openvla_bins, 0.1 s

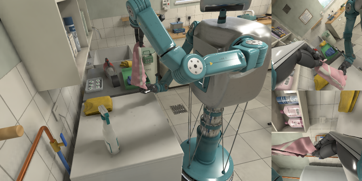R 52 -25 947, -13 -15 -98, -92 38 7, 0, tips 13 39 125, 21 47 124, 5 48 126. L 22 -228 780, 7 71 70, 16 69 -71, 0, tips 15 -37 126, 21 -49 125, 5 -47 125. Base. Camera 1555, -10 -84 -53

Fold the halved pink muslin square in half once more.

126 125 128 136 128 133 0 128 128 128 128 128 128 128 128 128 129 132 123 128 128 128 1 128 128 128 128 128 128 128 128 128 128 128 128
